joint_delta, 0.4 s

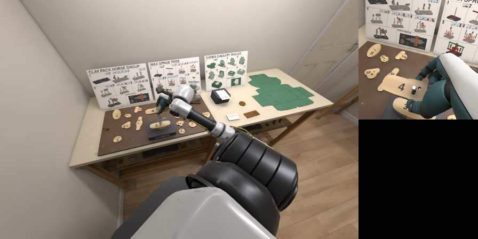R joints -1 44 126 32 -69 68, 469 -313 213, 27 47 -84, 86 -51 0, 24, tips 14 20 125, 15 72 125, 6 45 63, -10 43 56, -22 42 51. Torso joints 446. Base. Head -45 50. Camera 45 -60 694, 45 -45 -77, -71 -71 0

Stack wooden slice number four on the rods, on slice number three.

R483443462465531450485t503512498i501488498m500500500r500500500l501500501 B500500500 E500500
